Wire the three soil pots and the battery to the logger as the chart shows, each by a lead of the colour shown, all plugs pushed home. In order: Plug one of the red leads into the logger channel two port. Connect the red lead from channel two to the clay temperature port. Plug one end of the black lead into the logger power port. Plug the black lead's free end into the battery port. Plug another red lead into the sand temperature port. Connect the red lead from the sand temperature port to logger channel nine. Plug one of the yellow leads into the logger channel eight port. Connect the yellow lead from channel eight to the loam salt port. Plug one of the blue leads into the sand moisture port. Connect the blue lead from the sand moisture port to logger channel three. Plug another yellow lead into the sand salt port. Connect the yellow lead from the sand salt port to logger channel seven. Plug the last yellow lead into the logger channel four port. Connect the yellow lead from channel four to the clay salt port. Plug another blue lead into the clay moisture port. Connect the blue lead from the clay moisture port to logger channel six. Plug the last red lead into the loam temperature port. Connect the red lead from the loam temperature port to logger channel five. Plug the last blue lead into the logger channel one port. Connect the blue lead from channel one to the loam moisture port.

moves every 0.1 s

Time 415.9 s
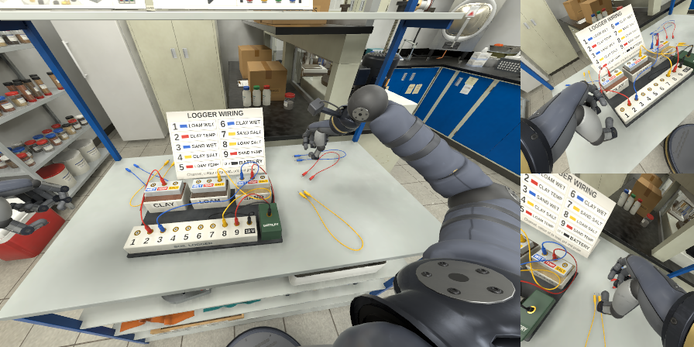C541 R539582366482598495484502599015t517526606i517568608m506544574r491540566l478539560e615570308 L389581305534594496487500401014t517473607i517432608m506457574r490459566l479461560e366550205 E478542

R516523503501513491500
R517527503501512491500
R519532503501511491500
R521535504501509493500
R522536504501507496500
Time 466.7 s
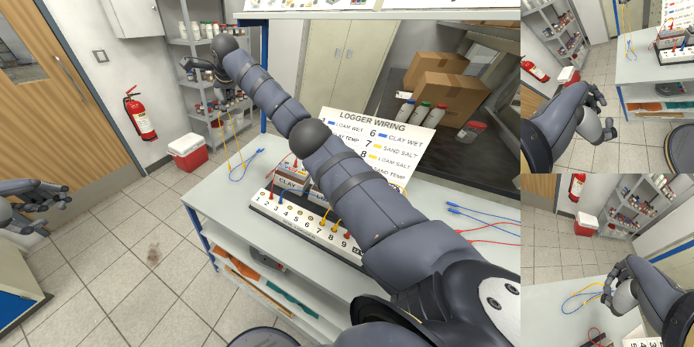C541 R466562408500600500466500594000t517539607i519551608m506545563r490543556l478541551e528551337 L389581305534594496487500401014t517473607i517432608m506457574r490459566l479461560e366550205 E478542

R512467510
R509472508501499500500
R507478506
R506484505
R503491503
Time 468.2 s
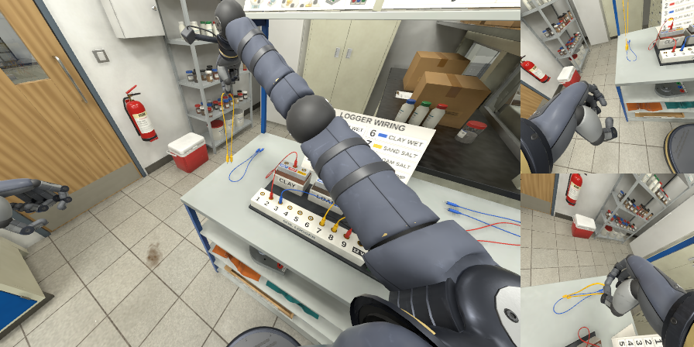C541 R470550410500600501467499595000t517539607i519551608m506545563r490543556l478541551e525538334 L389581305534594496487500401014t517473607i517432608m506457574r490459566l479461560e366550205 E478542

R488506478499506500500
R485508472499508500500
R483509469500509500500
R483509470500509500500e497511501
R483510471499509500500
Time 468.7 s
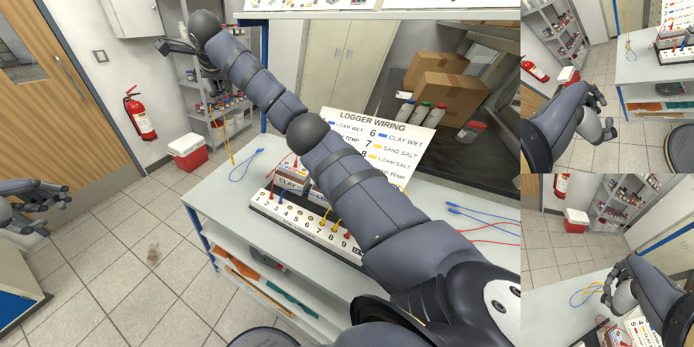C541 R461554395500600501483499599000t517539607i519551608m506545563r490543556l478541551e526547336 L389581305534594496487500401014t517473607i517432608m506457574r490459566l479461560e366550205 E478542

R483512471499509500500
R482513472499509500500e492506497
R481514474500509500500e494497498
R483517476500509500500e495494499
R486520478499509500500e496498498
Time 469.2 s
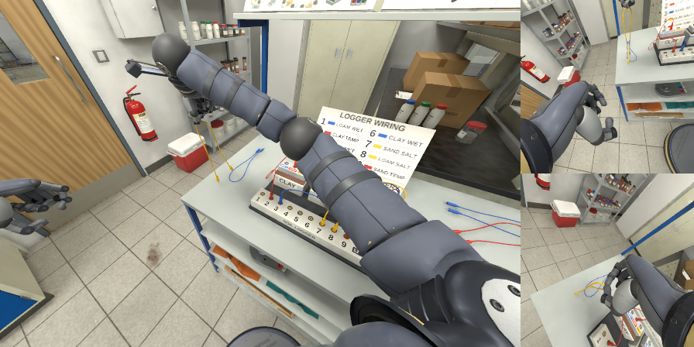C541 R452564380499600501501499600000t517539607i519551608m506545563r490543556l478541551e523550335 L389581305534594496487501401014t517473607i517432608m506457574r490459566l479461560e366551205 E478542

R496526487499509500500e502500501
R507528499500510500500e510500504
R517526509500510500500e515502505 Le500501500
R523523515499510500500e514506505
R525517518499510500500 Le500502500
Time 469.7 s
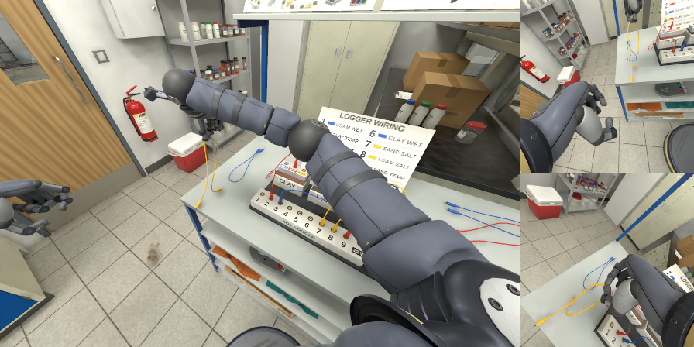C541 R458578382500600500520500598000t517539607i519551608m506545563r490543556l478541551e528552336 L389582305534594496487501401014t517473607i517432608m506457574r490459566l479461560e366551204 E478542

R525515519500509500500
R526515520500510500500
R526511521500510500500e513503503
R527513520500510500500e512502503
R526515519500510500500
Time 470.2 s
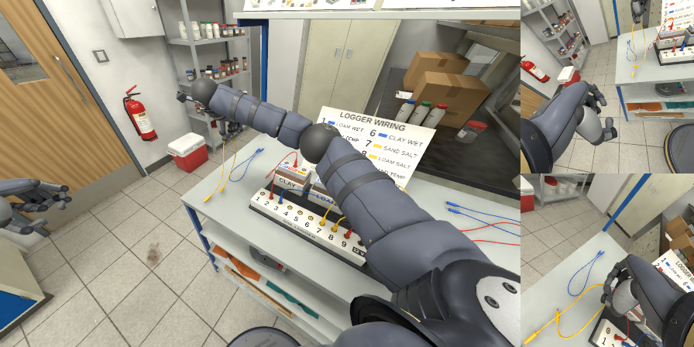C541 R472585394499600500538500592000t517539607i519551608m506545563r490543556l478541551e535554338 L389581305534594496487500401014t517473607i517432608m506457574r490459566l479461560e366550205 E478542

R524517518500510499500
R524519518500510499500
R523521517500509500500
R522522516500509500500
R522524515501507500500
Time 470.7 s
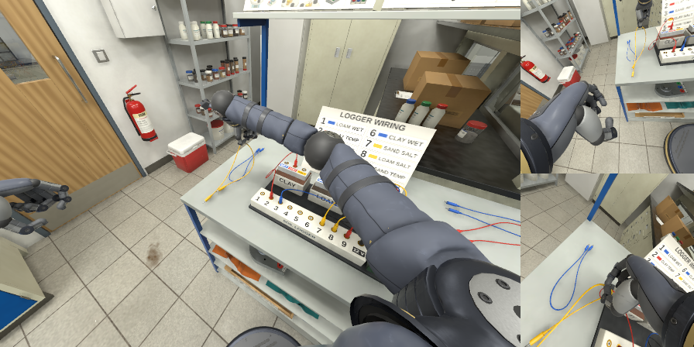C541 R485596403500600500554500584000t517539607i519551608m506545563r490543556l478541551e539559339 L389581305534594496487500401014t517473607i517432608m506457574r490459566l479461560e366550205 E478542

R520525514501505500500
R519527513500504500500
R518527513500503500500
R517528512500502500500
R515530511500502500500
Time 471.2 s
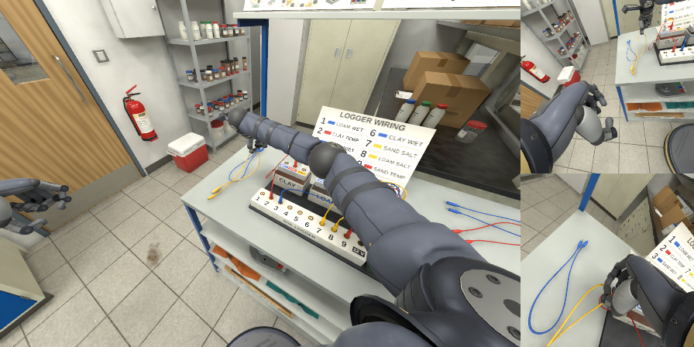C541 R495612411500600500559500581000t517539607i519551608m506545563r490543556l478541551e543567339 L389581305534594496487500401014t517473607i517432608m506457574r490459566l479461560e366550205 E478542

R513531510501503500500
R512531509501503500500
R511532508500503500500
R509533508500503500500
R508534507500503500500
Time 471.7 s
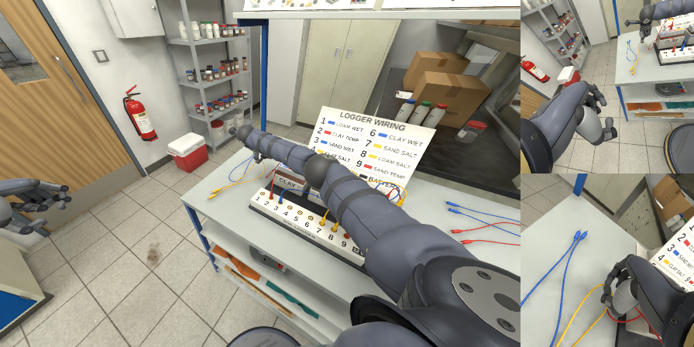C541 R501630416500600500564500577000t517539607i519551608m506545563r490543556l478541551e541574337 L389581305534594496487500401014t517473607i517432608m506457574r490459566l479461560e366550205 E478542

R506533506t503520486
R504528504501502500500
R502521502501502500500t503519487
R501511501t502512491i502491492m500500502r500500502l500500501
R500503500t501499497i500505498m500499504r500499504l500499503
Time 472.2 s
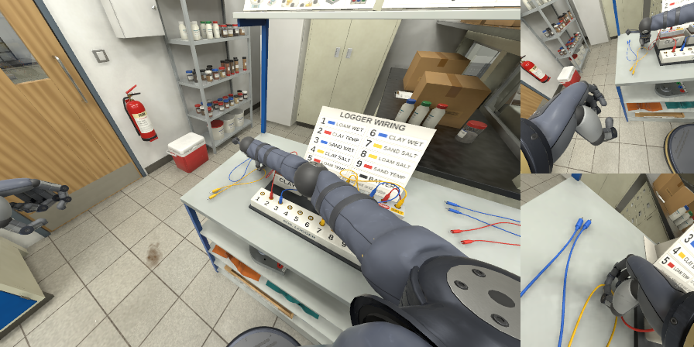C541 R503641418500600500566500575000t517539607i519551608m506545563r490543556l478542551e534579334 L389581305534594496487500401014t517473607i517432608m506457574r490459566l479461560e366550205 E478542

Rt500488500i498516500m500497508r500499506l500499505
R501500500t500487500i497517501m500499509r500499504l500499504
Rt500488501
Rt500495500i499504500m500501504r500500502l500500502
hold
Rr500500502
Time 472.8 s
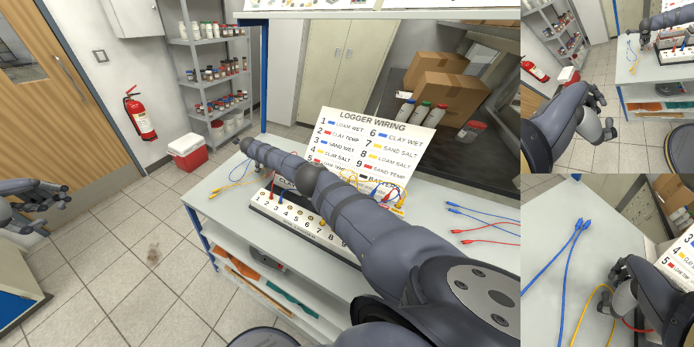C541 R503642418500600500566500575016t517526606i517569608m506543574r490541564l478540558e535579334 L389581305534594496487500401014t517473607i517432608m506457574r490459566l479461560e366550205 E478542

Rr500500502l501500501
hold
Rr500499501
R500499500r500499501l500499501
R500496500
R500491500
R500486500
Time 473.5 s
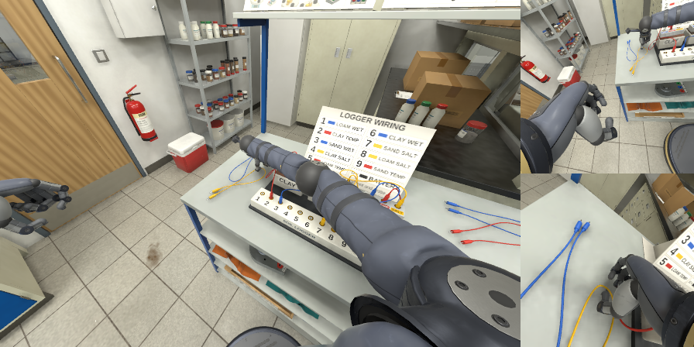C541 R503639418500600500566500575016t517526606i517569608m506543574r490540566l478539559e536578335 L389581305534594496487500401014t517473607i517432608m506457574r490459566l479461560e366550205 E478542

R500483500
R500482500
R501484500e505490504
R500491500
R500497500
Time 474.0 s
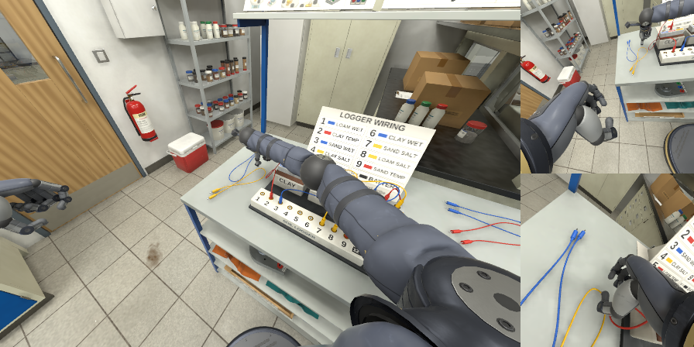C541 R503632418500600501566500575016t517526606i517569608m506543574r490540566l478539559e538575336 L389581305534594496487501401014t517473607i517432608m506457574r490459566l479461560e366550205 E478542

hold
R500500500
R500498500
R499487499500499500500
R497477497500496500500
R493477494500490500500
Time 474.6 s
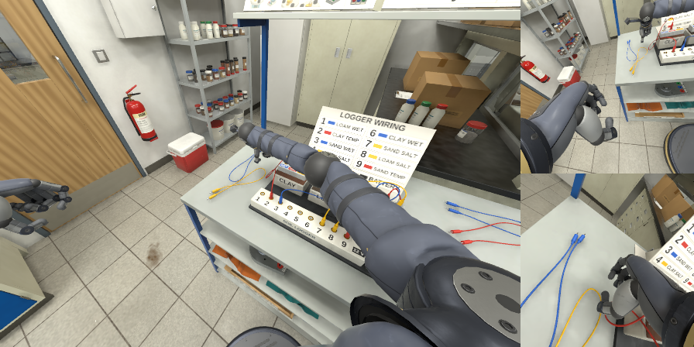C541 R502625417500600501562499578016t517526606i517569608m506543574r490540566l478539559e541573337 L389581305534594496487500401014t517473607i517432608m506457574r490459566l479461560e366550205 E478542

R489482491500485500500
R488488490500483500500
R487492489499483500500
R487493489499482500500
R486494489500482501500
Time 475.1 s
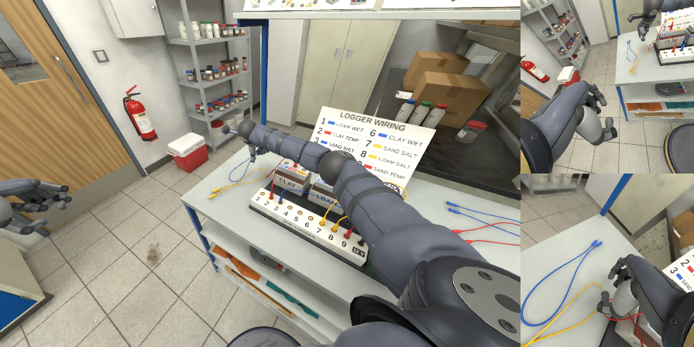C541 R495619411500600500533499594016t517526606i517569608m506543574r490540566l478539559e551572338 L389581305534594496487500401014t517473607i517432608m506457574r490459566l479461560e366550205 E478542

R488495490500483501500
R488495491500483500500e512496500
R489495491500482500500
R490495492500482500500
R490497492499483500500
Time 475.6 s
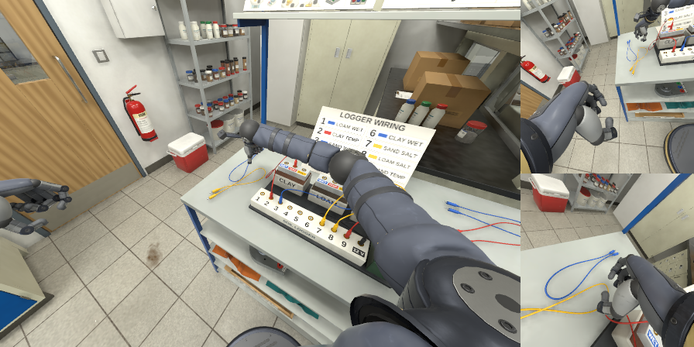C541 R488617406500600501500499600016t517526606i517569608m506543574r490540566l478539559e557572338 L389581305534594496487500401014t517473607i517432608m506457574r490459566l479461560e366550205 E478542

R490497492499483501500
R491497492500482501500
R491497493500482500500
R491497493500483500500
R491497493500483501500
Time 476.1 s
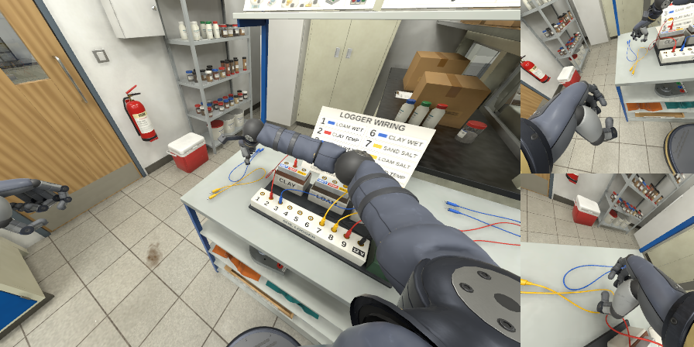C541 R483615402500600500469500595016t517526606i517569608m506543574r490540566l478539559e561572338 L389581305534594496487500401014t517473607i517432608m506457574r490459566l479461560e366550205 E478542

R492497493500482501500
R493498494500482500500
R493498494500483500500
R492498494500483500500e502497500
R492498494500483500500e500496501
